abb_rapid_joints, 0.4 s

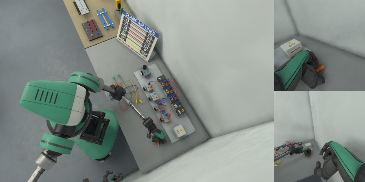R joints 77 109 -58 128 136 -40 13, 415 -258 322, 7 70 -71, 98 9 19, 13, tips 17 27 107, 17 67 108, 6 43 74, -10 41 66, -22 39 60. L joints 46 13 -40 77 27 -54 53, 642 -3 11, 6 -51 -86, -99 -11 -1, 13, tips 17 -27 106, 17 -67 108, 6 -43 74, -9 -40 66, -21 -39 59. Torso joints 232. Base. Camera 511 -168 1425, -9 35 -93, 96 26 0
T_ROB_R: MoveAbsJ [77.4,109.0,-57.6,127.5,135.7,-39.7,12.9], vmax, fine, tool0;
T_ROB_R: g_MoveTo 13.1;
T_ROB_R: Set_thumb [16.9,26.9,106.9];
T_ROB_R: Set_index [17.4,66.6,107.7];
T_ROB_R: Set_middle [6.1,43.4,74.0];
T_ROB_R: Set_ring [-10.0,40.5,66.3];
T_ROB_R: Set_little [-21.7,39.3,59.6];
T_ROB_L: MoveAbsJ [46.2,13.1,-39.8,77.0,26.6,-53.9,52.5], vmax, fine, tool0;
T_ROB_L: g_MoveTo 12.8;
T_ROB_L: Set_thumb [17.2,-27.3,106.4];
T_ROB_L: Set_index [17.2,-67.0,108.1];
T_ROB_L: Set_middle [6.0,-43.4,74.2];
T_ROB_L: Set_ring [-9.5,-39.9,66.0];
T_ROB_L: Set_little [-21.2,-39.2,59.4];
Set_torso [231.6];
Set_base [0.0,0.0,0.0];

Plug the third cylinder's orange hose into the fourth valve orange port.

T_ROB_R: g_MoveTo 13.2;
T_ROB_R: Set_thumb [17.0,26.5,107.0];
T_ROB_R: Set_index [17.4,66.8,107.5];
T_ROB_R: Set_middle [6.3,43.4,74.0];
T_ROB_R: Set_ring [-10.1,40.5,65.9];
T_ROB_R: Set_little [-21.5,39.1,59.5];
T_ROB_L: MoveAbsJ [45.8,12.7,-39.9,75.6,26.4,-52.4,52.1], vmax, fine, tool0;
T_ROB_L: g_MoveTo 12.9;
T_ROB_L: Set_thumb [16.9,-27.1,106.1];
T_ROB_L: Set_middle [5.9,-43.5,73.7];
T_ROB_L: Set_ring [-9.5,-40.0,65.5];
T_ROB_L: Set_little [-20.9,-39.4,59.1];
